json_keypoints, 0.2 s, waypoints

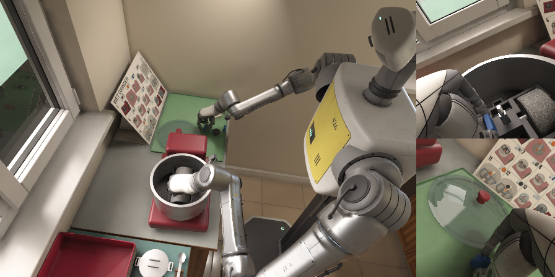R 482 -444 31, 0 0 -100, 100 4 0, 10, tips 15 32 134, 17 68 135, 7 47 80, -11 43 71. L 524 34 190, 1 -22 -98, -100 -5 0, 11, tips 15 -31 134, 16 -69 135, 7 -48 68, -11 -47 60. Base. Camera 433 550 1101, 2 -65 -76, -99 -12 8
{"right": {"points": [482.2, -443.9, 150.7, 467.6, -444.5, 30.7, 497.2, -443.3, 30.8], "thumb": [15.5, 31.8, 134.2], "index": [16.6, 68.4, 135.1], "middle": [6.7, 46.9, 80.4], "ring": [-10.8, 43.4, 71.5]}, "left": {"points": [522.9, 59.6, 307.0, 508.9, 33.0, 189.8, 539.9, 34.5, 189.8], "thumb": [15.4, -31.3, 133.7], "index": [16.3, -68.9, 135.4], "middle": [7.4, -48.2, 67.6], "ring": [-10.8, -46.9, 60.2]}, "base": [0.0, 0.0, 0.000]}

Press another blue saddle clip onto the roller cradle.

{"right": {"points": [482.2, -443.9, 150.8, 467.4, -444.5, 30.8, 497.4, -443.3, 30.8], "thumb": [15.3, 31.7, 134.2], "index": [16.4, 69.5, 135.2], "middle": [6.2, 47.2, 79.9], "ring": [-10.7, 43.4, 71.7]}, "left": {"points": [522.4, 60.0, 299.5, 513.9, 33.8, 182.3, 533.8, 34.7, 182.3], "thumb": [16.4, -60.8, 122.7], "index": [21.7, -39.6, 123.5], "middle": [7.4, -47.8, 68.1], "ring": [-10.8, -46.3, 60.5]}, "base": [0.1, 0.1, 0.000]}
